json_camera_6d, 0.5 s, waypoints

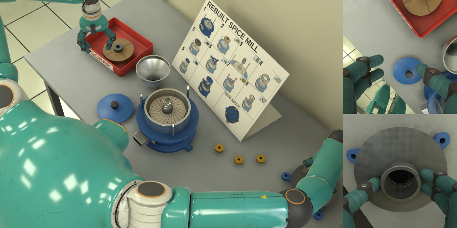R 452 212 1469, -1 57 82, -42 -75 52, 58, tips 0 -38 145, 12 37 147, -12 37 147. L -248 -227 1591, -1 57 82, 100 -5 5, 49, tips 0 34 145, 12 -32 147, -12 -32 146. Base. Camera 1382, 1 -57 -82
{"right": {"position": [0.452, 0.212, 1.469], "rotation": [-0.909, 0.335, -0.246, -0.416, -0.748, 0.517], "gripper": 0.058, "thumb": [0.000, -0.038, 0.145], "index": [0.012, 0.037, 0.147], "middle": [-0.012, 0.037, 0.147]}, "left": {"position": [-0.248, -0.227, 1.591], "rotation": [-0.069, -0.823, 0.563, 0.998, -0.051, 0.049], "gripper": 0.049, "thumb": [0.000, 0.034, 0.145], "index": [0.012, -0.032, 0.147], "middle": [-0.012, -0.032, 0.146]}, "base": [0.000, 0.000, 0.000]}

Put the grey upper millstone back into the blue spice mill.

{"right": {"position": [0.452, 0.206, 1.461], "rotation": [-0.904, 0.342, -0.256, -0.427, -0.744, 0.514], "gripper": 0.035, "thumb": [0.000, 0.002, 0.131], "index": [0.012, 0.006, 0.138], "middle": [-0.012, 0.006, 0.138]}, "left": {"position": [-0.249, -0.227, 1.591], "rotation": [-0.058, -0.824, 0.564, 0.998, -0.039, 0.046], "gripper": 0.049, "thumb": [0.000, 0.034, 0.145], "index": [0.012, -0.032, 0.146], "middle": [-0.012, -0.032, 0.146]}, "base": [0.000, 0.000, 0.000]}
